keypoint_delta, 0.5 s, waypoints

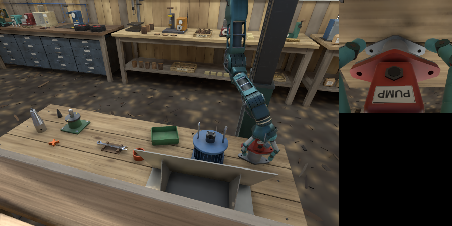R 391 624 611, 1 100 3, -69 -2 73, 106, tips 0 -61 153, 53 30 153, -54 31 152. Base. Camera 692, -1 56 83, 100 1 0

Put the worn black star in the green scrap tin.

R499425499480500520519500479t500513500i486492500m515492500 B500500500
